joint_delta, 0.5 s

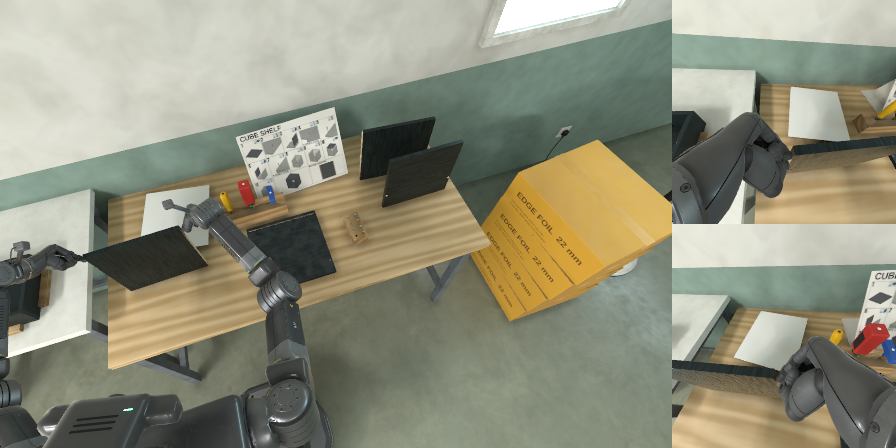R joints 64 7 -37 60 45 -71 54, 657 0 1036, -9 62 -78, 97 -14 -21, 0, tips 21 44 81, 17 49 125, 6 44 74, -10 41 66, -22 39 60. L joints 69 42 -49 55 83 -66 30, 646 317 1037, -5 -63 -78, -95 -20 23, 0, tips 21 -44 80, 17 -46 124, 6 -44 75, -10 -40 66, -22 -38 60. Torso joints 357. Base. Camera -54 -304 2033, 49 -15 -86, -32 -95 -2

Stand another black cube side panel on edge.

R492521512513515494485500t500500500i500497500m500500500r500500500l500500500 L502502512467516490458500t500500500i500500500m500501500r500500500l500500500 B500500500
